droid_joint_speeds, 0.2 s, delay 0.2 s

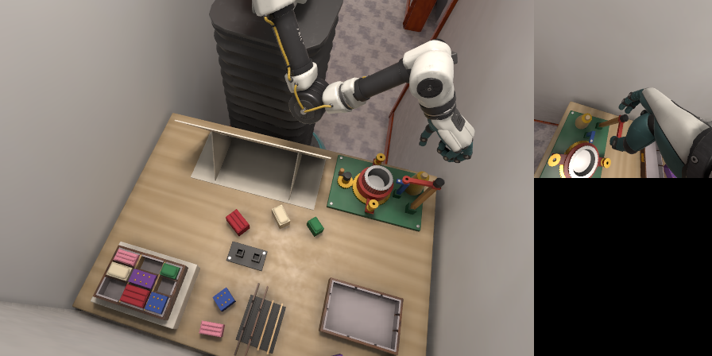R joints 24 15 114 9 -101 13, 501 -308 294, 0 0 -100, 99 -17 0, 55, tips 15 12 124, 24 81 126, 6 82 125, -10 40 66, -21 39 60. Torso joints 448. Base. Camera 268 -831 953, -17 41 -90, 93 37 -1

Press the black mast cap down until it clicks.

[0.08, 0.13, -0.28, 0.13, 0.20, -0.02, 0.65, 0.003, 0.027, 0.000, 0.000, -0.044, 0.000, 0.000, -0.036, 0.000, 0.000, -0.005, -0.001, 0.000, 0.000, 0.000, 0.000, 0.000, 0.000, 0.00]
